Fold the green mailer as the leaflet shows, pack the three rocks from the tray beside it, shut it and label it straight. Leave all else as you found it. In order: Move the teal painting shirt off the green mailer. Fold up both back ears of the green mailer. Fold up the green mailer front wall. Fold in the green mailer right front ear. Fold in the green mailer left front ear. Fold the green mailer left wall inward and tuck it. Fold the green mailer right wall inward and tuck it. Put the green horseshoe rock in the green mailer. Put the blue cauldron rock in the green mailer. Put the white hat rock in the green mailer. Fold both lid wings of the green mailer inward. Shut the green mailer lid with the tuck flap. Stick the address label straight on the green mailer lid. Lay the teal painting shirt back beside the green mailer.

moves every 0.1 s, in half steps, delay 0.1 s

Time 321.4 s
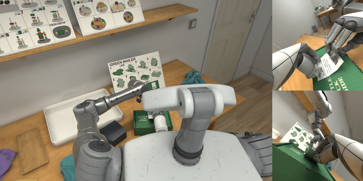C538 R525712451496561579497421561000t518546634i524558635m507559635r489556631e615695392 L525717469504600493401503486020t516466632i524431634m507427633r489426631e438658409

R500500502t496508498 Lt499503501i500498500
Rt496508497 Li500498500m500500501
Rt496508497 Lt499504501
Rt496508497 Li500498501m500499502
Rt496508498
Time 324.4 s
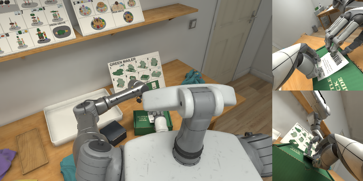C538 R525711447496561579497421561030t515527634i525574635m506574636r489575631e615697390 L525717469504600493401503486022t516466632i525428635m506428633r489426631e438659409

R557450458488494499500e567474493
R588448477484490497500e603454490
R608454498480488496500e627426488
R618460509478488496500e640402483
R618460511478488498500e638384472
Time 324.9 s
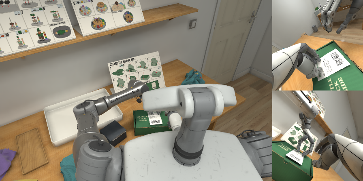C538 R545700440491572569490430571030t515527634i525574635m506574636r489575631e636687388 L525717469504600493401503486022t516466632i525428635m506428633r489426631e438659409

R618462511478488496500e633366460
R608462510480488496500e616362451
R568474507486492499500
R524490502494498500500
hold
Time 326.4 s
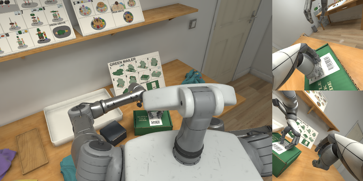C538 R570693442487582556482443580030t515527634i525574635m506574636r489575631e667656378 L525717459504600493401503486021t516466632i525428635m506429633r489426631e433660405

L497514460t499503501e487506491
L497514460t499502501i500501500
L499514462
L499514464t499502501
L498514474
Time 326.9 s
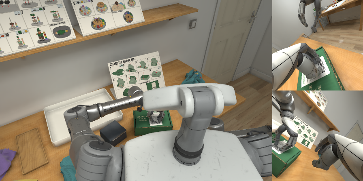C538 R569693442487582556482443580030t515527634i525574635m506574636r489575631e667656378 L525717451504600493401503486021t516466632i525428635m506429633r489426631e428661403

Lt499504501
L497512490i500499500
Lt499505502
Rt500498500i500502500m500502500r500502500 L493506491t499506502m500497502
Rt499494500i500506500m500506500r500506500 L481470493498498500500t497514503i500491502m500489503r500492502
Rt499491500i500509500m500509500r500509500 L460430495500492500500t495527503i500478502m500475503r500481503
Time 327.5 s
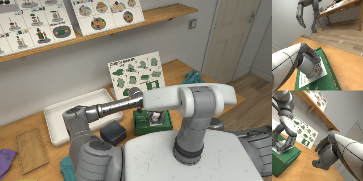C538 R570693442487582556482443580032t515526634i525575635m506575636r489576631e667656378 L525717449504600492401502486024t516468633i525427635m506428634r489426631e427661402

Rt498490500i500510500m500511500r500510500 L430418501504484498500t495534500i500471501m500470501r500475501
Rt498489500i500510500m500511500r500510500 L402436501504476498500t496527498i500474499r500480500
Rt498489500i500511500m500511500r500511500 L386452501504472498500i500485498m500486498r500484498
Rt498489500i500511500m500511500r500511500 L382456501506472496500m500493499r500490498
Rt498489500i500511500m500511500r500511500 L382458501506472498500
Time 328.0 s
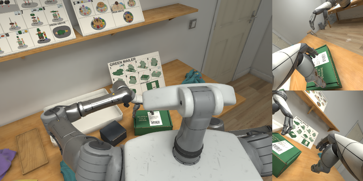C538 R569692442487582556482443580065t512510634i525592635m506592636r488592631e667656378 L503700450506600497405505468096t509506634i525392636m506394636r489395633e409653393

Rt498489500i500511500m500511500r500511500 L383458503506472498500
Rt498489499i500510500m500510499r500510500 L385458503506474498500
Ri500508500m500508500r500508500 L394462502504476498500e443454435
Rt499496500m500505500 L432476499502484500500
Rm500502500
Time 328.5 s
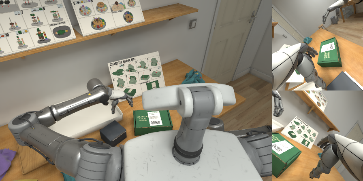C538 R569692442487582556482443580097t510495633i525608635m506608636r488608631e667656378 L474690451508600505416509447099t509506634i525391635m506391636r489391631e389643374

Rt500499500
L504500500500500500500
hold
hold
hold
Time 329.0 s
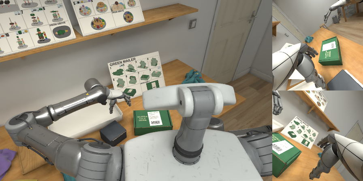C538 R569693442487582556482443580099t509493634i525609635m506609635r488609631e667656378 L473690451508600505416509446099t509506634i525391635m506391636r489391631e388642372

hold
hold
hold
R500498496
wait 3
B501498501
B504493502
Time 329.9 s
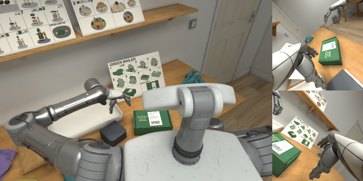C538 R569692442487582556482443580099t509493633i525609635m506609635r488609631e667656378 L473690451508600505416509446099t509506634i525391635m506391636r489391631e388642372

B509485504
B515477506
B520470509
B524463511
B527457513
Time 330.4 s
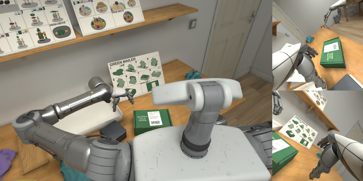C538 R575692449486582556480443580099t509493633i525609635m506609635r488609631e674656387 L479690457508600505417509445099t509506634i525391635m506391636r489391631e396642376

B531452514
B534447516
B536443517
B538441517
L502498498 B539440517
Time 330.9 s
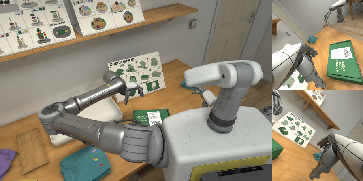C538 R592692470483582555476443578099t509493633i525609635m506609635r488609631e694656413 L495690473507600505420509440099t509506634i525391635m506391636r489391631e416642387

B539440518
B539440518
B538442517
B535445516
B532449515
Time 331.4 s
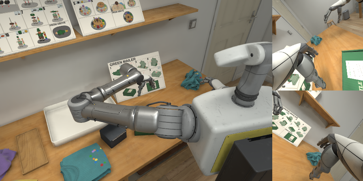C538 R611693497480582553471443577099t509493633i525609635m506609635r488609631e716656447 L514690493507600506424509435099t509506634i525391635m506391636r489391631e441642403

B530454513
B526460512
B522466510
B517473508
B512481505
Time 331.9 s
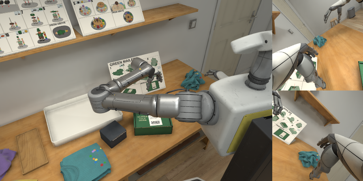C538 R624693518477582552467443575099t509493633i525609635m506609635r488609631e731656472 L527690509506600506428509432099t509506634i525391635m506391636r489391631e458641415

B507489503
hold
hold
hold
hold
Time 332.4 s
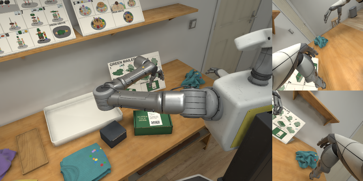C538 R626692522477582552467443575099t509493633i525609635m506609635r488609631e734656478 L530690513507600506428509431099t509506634i525391635m506391636r489391631e462641419

hold
hold
hold
hold
hold
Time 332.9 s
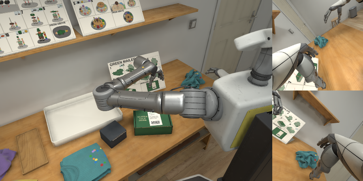C538 R626693522477582552467443575099t509493633i525609635m506609635r488609631e734656478 L530690513507600506428509431099t509506634i525391635m506391636r489391631e462642419

Re500526484
Re502560461
Re500582446
Re494590438
Re485592436
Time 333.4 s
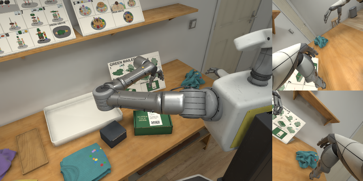C538 R626693522477582552466443575099t509493633i525609635m506609635r488609631e735666472 L530690513507600506428509431099t509506634i525391635m506391636r489391631e462642419

Re475594433
Re465594430
Re456594428
Re446592427
Re435590426
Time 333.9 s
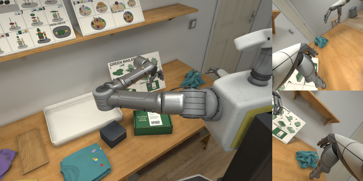C538 R626692522477582552466443575099t509493633i525609635m506609635r488609631e728689454 L530690513507600506428509431099t509506634i525391635m506391636r489391631e462642419

Re430580431
Re450550457
hold
hold
hold
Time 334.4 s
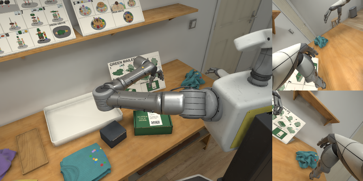C538 R626692522477582552466443575099t509493633i525609635m506609635r488609631e716705440 L530690513507600506428509431099t509506634i525391635m506391636r489391631e462642419

Ri500501500
Rt499493498i500509496m500505498r500502500
Rt498483494i500520489m500516492r500510496
Rt497474488i500531480m500524486r500521488
Rt497476485i500524481m500523484r500528481
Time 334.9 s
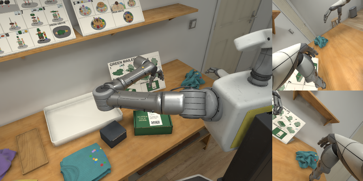C538 R626692522477582552467443575104t508486631i525618631m506615633r488612630e716705440 L530690513507600506428509431099t509506634i525391635m506391636r489391631e462642419

Rt499484487m500519485
Ri500504494m500510491
Rm500505495r500506494
Rt500499499
R495502517495494496500m500501499
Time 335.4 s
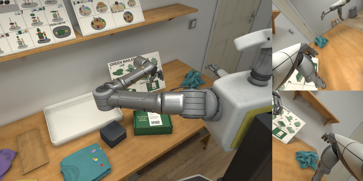C538 R626692522477582552467443575104t506461615i525642612m507642613r488641611e716705440 L530690513507600506428509431099t509506634i525391635m506391636r489391631e462642419

R482508564485480487500
R471512606475470478500
R465514625470466475500
R465512625470464475500
R466508621470464475500
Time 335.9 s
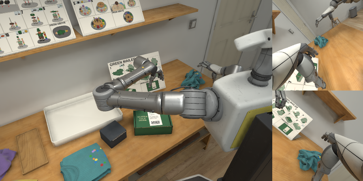C538 R621696537480590538450457575104t506461615i525642611m507643612r488643608e718690467 L530690513507600506428509431099t509506634i525391635m506391636r489391631e462642419

R467510619470464475500
R464514621472464475500
R466530607474468480500
R476564572483480487500
R487578538493490494500
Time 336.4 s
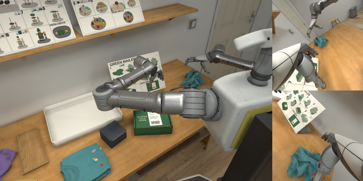C538 R612703571497600504419496559104t506461615i525642611m507643612r488643608e703662499 L530690513507600506428509431099t509506634i525391635m506391636r489391631e462642419

R497550512499496498500
hold
R503500497502500501500
hold
hold
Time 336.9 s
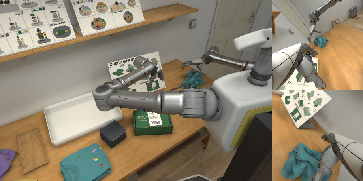C538 R611713576500600500416500555104t506461615i525642611m507643612r488643608e695663502 L530690513507600506428509431099t509506634i525391635m506391636r489391631e462641418

hold
R501534498
R501568496
R501582496
R501574498
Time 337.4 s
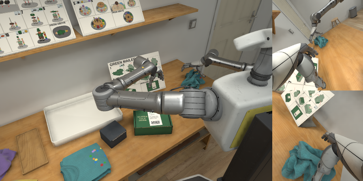C538 R610720576500600500416500555104t506461615i525642611m507643612r488643608e694666501 L530690513507600506428509431099t509506634i525391635m506391636r489391631e462642418

R501562498
R501550496
R501538496
R502528499
R502514499
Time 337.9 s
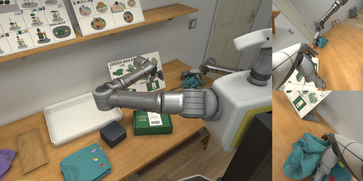C538 R610736576500600500416500555104t506461615i525642611m507643612r488643608e690673498 L530690513507600506428509431099t509506634i525391635m506391636r489391631e462641419

R501504498
hold
hold
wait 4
R502496499
hold
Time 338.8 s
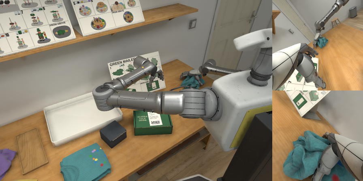C538 R610738576500600500416500555104t506461615i525642611m507643612r488643608e689674498 L530690513507600506428509431099t509506634i525391635m506391636r489391631e462642419

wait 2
R501496498i500498502m500498502r500498502
R501494498t500503502i500495505m500495505r500495505
R501494496
R501494496t500504503i500496505m500495505r500495505
R501494498t501506503i500496504m500495504r500495505
